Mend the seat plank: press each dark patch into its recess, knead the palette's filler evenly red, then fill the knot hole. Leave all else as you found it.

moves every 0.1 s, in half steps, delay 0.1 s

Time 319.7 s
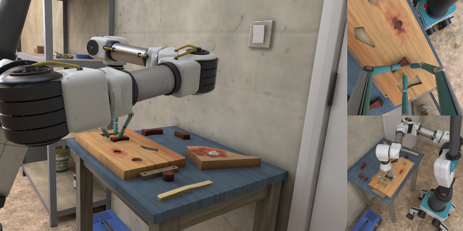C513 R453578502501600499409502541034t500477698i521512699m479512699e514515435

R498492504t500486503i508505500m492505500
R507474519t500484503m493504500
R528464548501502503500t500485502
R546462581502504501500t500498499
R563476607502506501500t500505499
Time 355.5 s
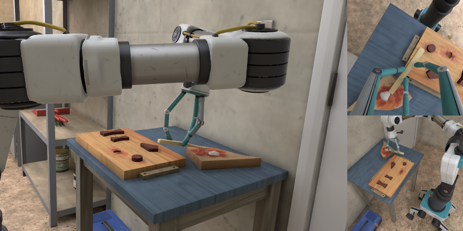C513 R511569461482598487441500581034t500495699i529519700m475517700e535504379

hold
hold
R514512493502494501500
R529524489502488501500
R543532498
R544528514
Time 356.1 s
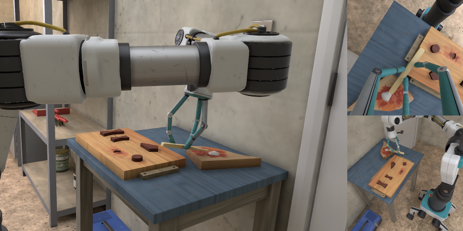C513 R514572459482598487438499578034t500495699i529519700m475517700e535505378

R545518527e497508525
R536510528
R510502511
R483500490
R462498473
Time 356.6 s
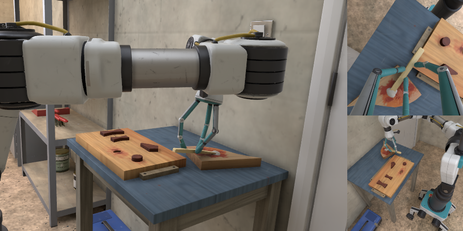C513 R522575463482598487437499578034t500495699i529520701m476517700e535507381

R460498472
R483498490
R510500511
R532500526
R536500528
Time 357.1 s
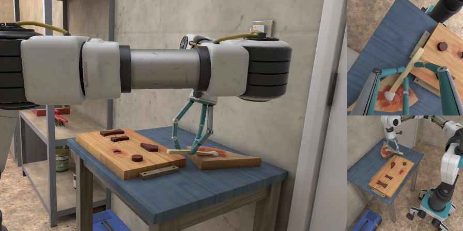C513 R518575461483598487437499578034t500495699i529520701m476517700e535507378

R513498510
R485498491e501496489
R463498476
R460496472
R481498489
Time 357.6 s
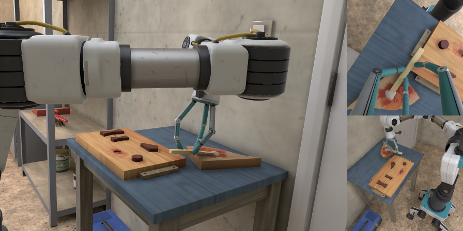C513 R518575461483598487437499578034t500495699i529520701m475517700e535507379

R511498510
R532500526
R536500528499500502500
R512498512
R485498491
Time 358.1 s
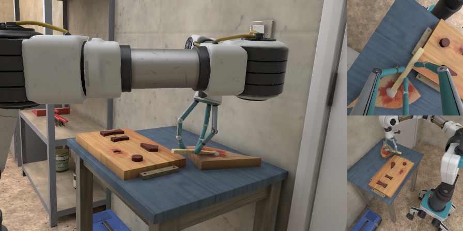C513 R522575463482598487437499578034t500495699i529520701m476517700e535508380

R463498476
R458498472
R483498490e502496492
R511498510
R534498527
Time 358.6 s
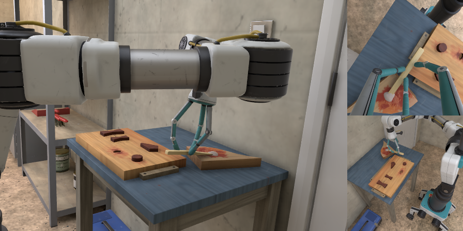C513 R517575460483598487437499578034t500495699i529520701m476517700e535508377

R536498528
R512498512
R483498490
R462498473
R458498472
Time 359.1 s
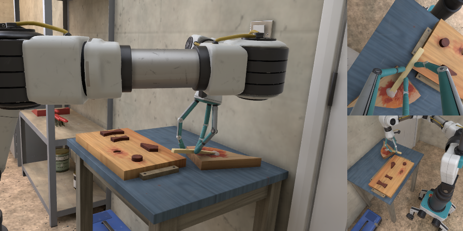C513 R520575462482598487437499578034t500495699i529520701m475517700e535507380

R483498490
R510500511
R532500526
R536498528
R513498510e498496508
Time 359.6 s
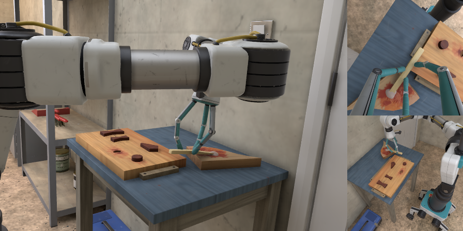C513 R520575462482598487437499578034t500495699i529520701m476517700e535508379

R485498491
R463498476
R458498472
R483498490
R511498510
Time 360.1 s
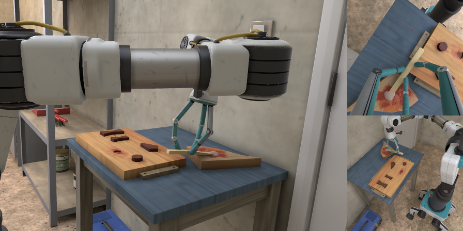C513 R517575460483598487437499578034t500495699i529520701m475517700e535507378

R532498526
R536500528
R512498512
R486498491
R478498485
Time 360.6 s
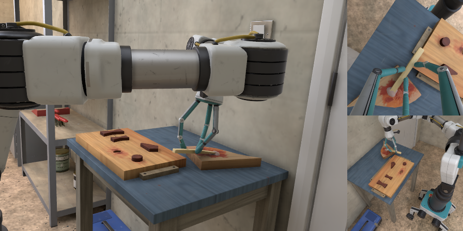C513 R522575463482598487437499578034t500495699i529520701m475517700e535508381

R483498490
hold
hold
hold
R483498490
R473498483e501496483
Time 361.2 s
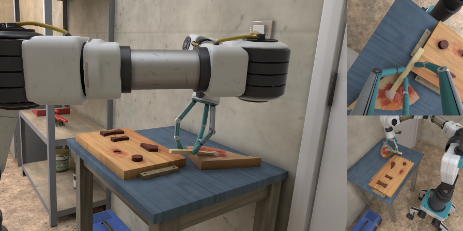C513 R519575462482598487437499578034t500495699i529520701m475517700e535508379

R486498491
R511498510
R532500526
R536500528
R513498510
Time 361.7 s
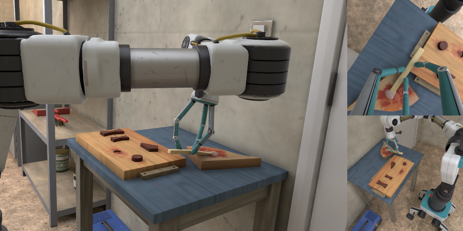C513 R519575462482598487437499578034t500495699i529520701m475517700e535507379

R485498491
R463498476
R458498472
R481498489
R511498510
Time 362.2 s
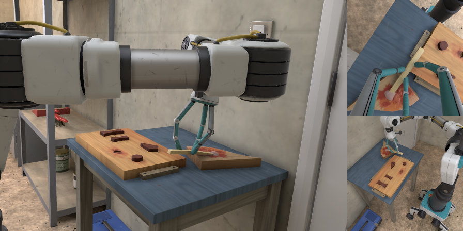C513 R518575460482598487437499578034t500495699i529520701m475517700e535508378

R534498527e497498525
R537498528
R512498512
R483498490
R462498473
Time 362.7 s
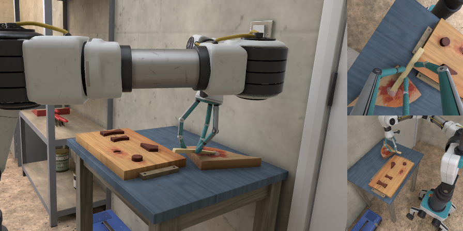C513 R522575464482598487437499578034t500495699i529520701m475517700e535507381

R458498472
R483500490
R510500511
R532498526
R536498528
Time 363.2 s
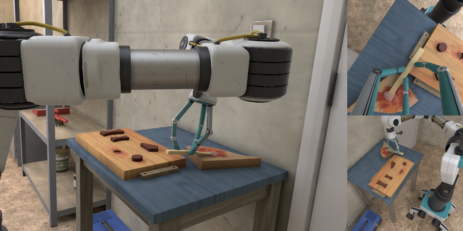C513 R518575460482598487437499578034t500495699i529520701m475517700e535508378

R513498510
R485498491e501496489
R463498476
R460498472
R481500489
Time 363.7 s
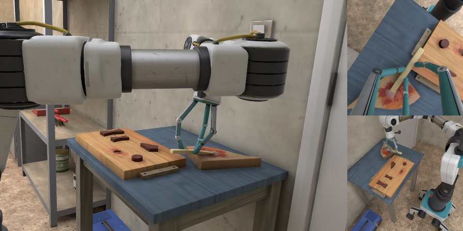C513 R519575462482598487437499578034t500495699i529520701m475517700e535507379

R511500510
R532498526
R536498528
R512498512
R485498491
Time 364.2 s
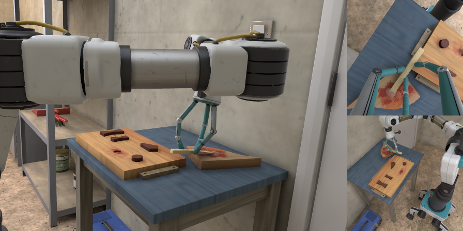C513 R521575463482598487437499578034t500495699i529520701m475517700e535508380

R463498476
R458498472
R483498490e502496492
R511498510
R534498527
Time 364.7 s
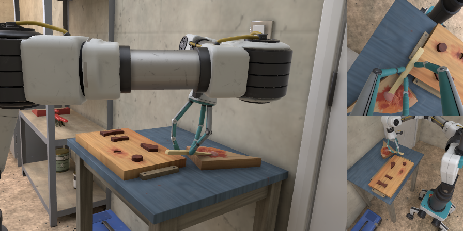C513 R517575460483598487437499578034t500495699i529520701m475517700e535508377

R536498528
R513498510
R483498490
R461500475
R458498472
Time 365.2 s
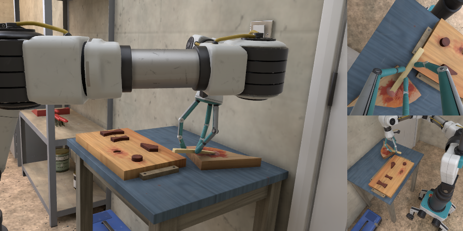C513 R521575463482598487437499578034t500495699i529520701m475517700e535507380

R483498490
R511498510
R532498526
R536498528
R512498512e498496510
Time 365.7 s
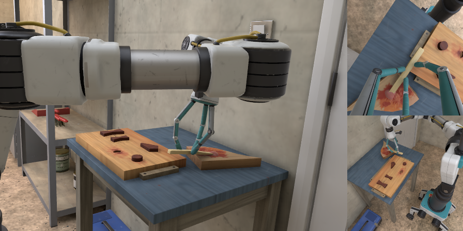C513 R519575462482598487437499578034t500495699i529520701m475517700e535508379

R488498492
R478498485
hold
R493500497
hold
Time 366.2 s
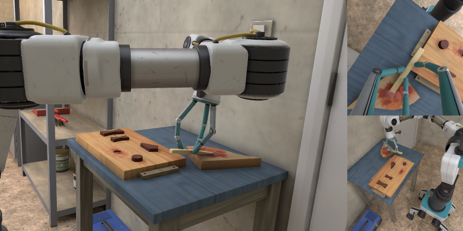C513 R520575462482598487437499578034t500495699i529520701m475517700e535507379

hold
R483498490
R473498483
R485498491
R511498510
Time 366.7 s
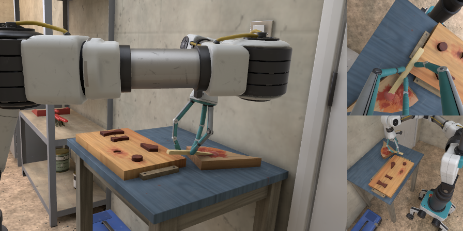C513 R517575460482598487437499578034t500495699i529520701m475517700e535507378

R532498526
R537498530
R512498512
R485498491
R461498475
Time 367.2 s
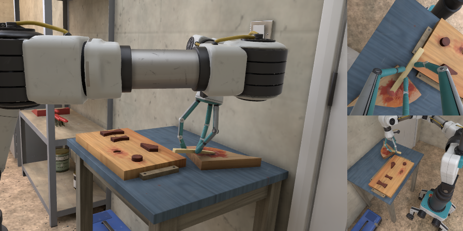C513 R522575463482597487437499578034t500495699i529520701m475517700e535508381

R458498472e504496473
R483498490
R511498510
R532498526
R536500528
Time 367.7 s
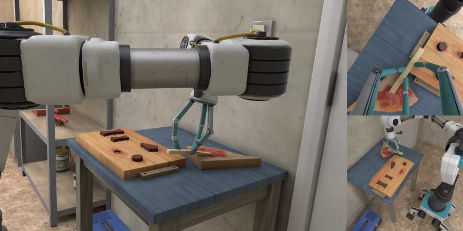C513 R518575461482598487437499578034t500495699i529520701m475517700e535507378

R512498512
R485498491
R463498474
R458498472
R483498490
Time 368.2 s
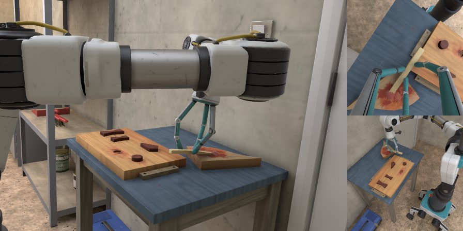C513 R518575461482598487437499578034t500495699i529520701m475517700e535508379

R507498508
R517498515
hold
R502498505
R499498502
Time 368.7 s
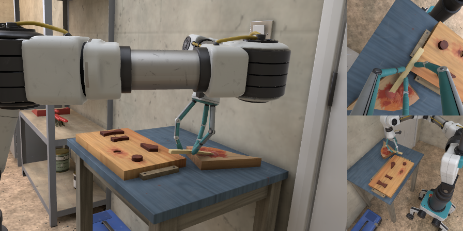C513 R519575461482598487437499578034t500495699i529520701m475517700e535508379

hold
R497496501
R491478500e500486500
R480458500e498476499
R439454498e497474501
R395464498e497480505
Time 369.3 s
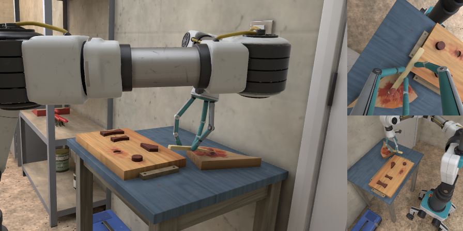C513 R518571461482598487437499578034t500495699i529520701m475517700e535506379

R357482495e497488516
R341492495e495492524
R336496492e492492536
R333496493e490490546
R333498493e486492558
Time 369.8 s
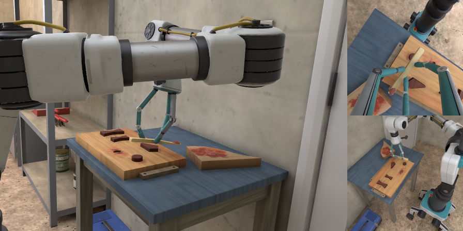C513 R487568460483598487437499578034t500495699i529520701m475517700e534502383

R335500494e482492567
R340500494e477492573
R351502493e472490575
R385512495
R425522496
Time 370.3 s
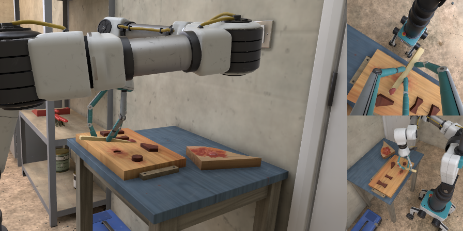C513 R454568458483598487437499578034t500495699i529520701m475517700e529499399

R463520498
R485510500
hold
hold
hold
hold
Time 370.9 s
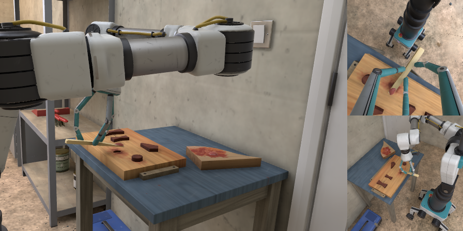C513 R447571458482598487437499578034t500495699i529520701m475517700e526500405

hold
R497514501
R497528501
R493532497
R486520491501500498500
R476508485
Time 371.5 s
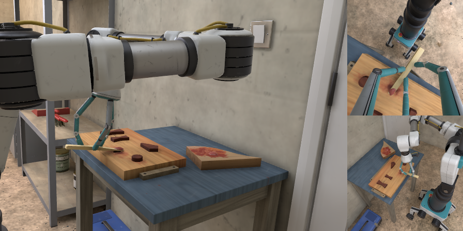C513 R447576458482597487437499578034t500495699i529520701m475517700e527502405

R467502480
R464500477
R466498478
R478488485
R496478500
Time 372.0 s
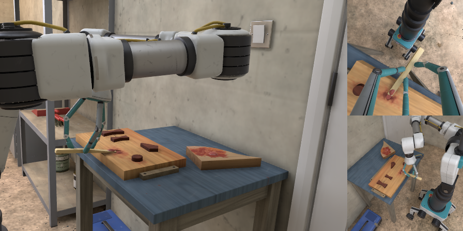C513 R441576453483598488437499578034t500495699i529520701m475517700e526502407

R520478518
R537486528
R537504528
R526516521
R507518508
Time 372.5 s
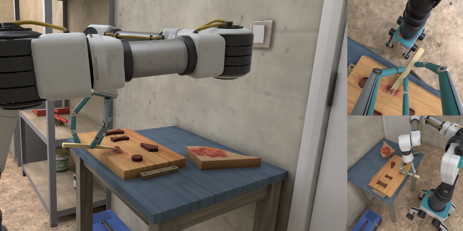C513 R446574457482598487437499578034t500495699i529520701m475517700e526501405

R491512496
R478506485
R467502480
R463500476
R463498476e497492505
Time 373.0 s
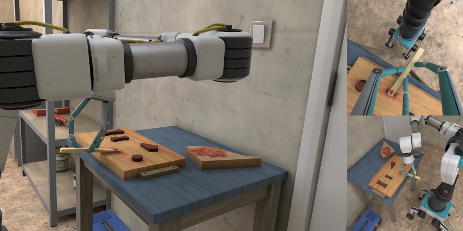C513 R443576455483598488437499578034t500495699i529520701m475517700e526503406

R470488479
R476478485
R479474488
R481480489
R486488491
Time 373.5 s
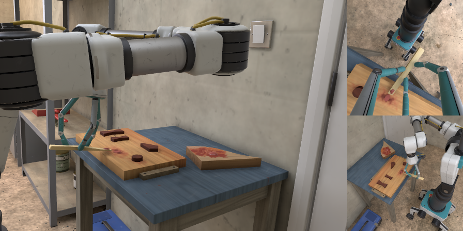C513 R438573451483598488437499578034t500495699i529520701m475517700e525500408

hold
hold
hold
R508486497
R525476489
R557474476502500496500
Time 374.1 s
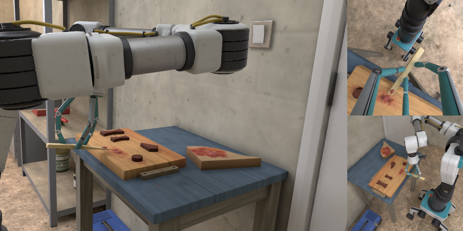C513 R437572450483598487437499578034t500495699i529520701m475517700e525499408

R590484463503498495500
R617492453505496494500
R631496446506496492500
R634498443507496490500
R636498444505496489500e520510348
